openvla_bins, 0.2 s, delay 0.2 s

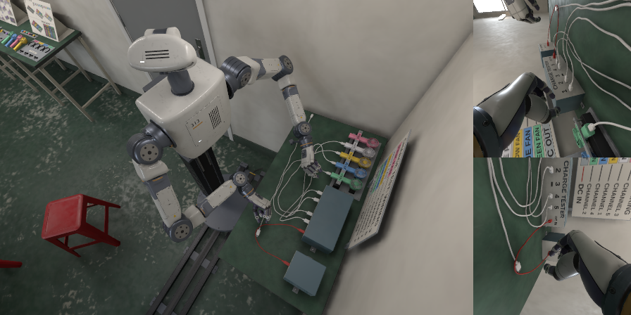R 120 288 1116, 4 98 18, 98 0 -20, 9, tips 15 30 124, 15 65 126, 7 43 74, -10 41 65, -21 39 59. L 394 75 1176, 73 66 17, 56 -72 41, 10, tips 15 -29 124, 15 -65 125, 6 -43 74, -10 -40 66, -21 -39 60. Base. Camera 1214, -11 -50 -86

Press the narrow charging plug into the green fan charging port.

127 122 136 125 137 146 25 128 128 128 128 128 128 128 128 128 128 128 128 128 128 128 139 119 136 127 128 127 28 128 128 128 128 128 128 128 128 128 128 128 128 128 128 128 128 128 128
